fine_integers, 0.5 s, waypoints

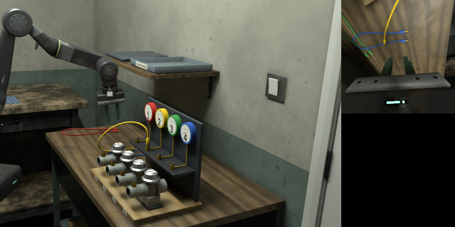R 514 273 164, 5 22 -97, -92 -37 -13, 31. Base. Camera 954 -1321 648, -12 96 -27, 99 13 5
51396,27314,16379,-24314,16243,1163,3052,0,0,0

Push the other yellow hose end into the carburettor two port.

51696,28800,8150,-22763,19695,2270,3052,17,-4,1
